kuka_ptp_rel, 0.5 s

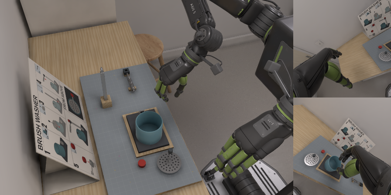R joints 122 42 -112 128 70 -75 92, 435 -132 265, 2 -1 -100, 100 -6 2, 24, tips 15 27 124, 23 66 125, 6 66 125, -10 40 65, -21 39 59. L joints 114 54 -75 119 85 -97 64, 423 200 399, 0 0 -100, -100 0 0, 96, tips 15 12 123, 21 -106 124, 4 -106 125, -13 -107 122, -28 -104 102. Torso joints 454. Camera 768 461 1010, -26 -61 -75, -93 38 0

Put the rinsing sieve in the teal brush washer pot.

R: PTP_REL {A1 -11.49, A2 -17.89, A3 -2.45, A4 -10.74, A5 -9.93, A6 0.90, A7 12.60}
R: GRIP(26.5)
R: SET_little({little_x -0.2, little_y 0.0, little_z 1.1})
L: PTP_REL {A1 0.01, A2 0.09, A3 0.01, A4 0.22, A5 0.02, A6 0.00, A7 0.13}
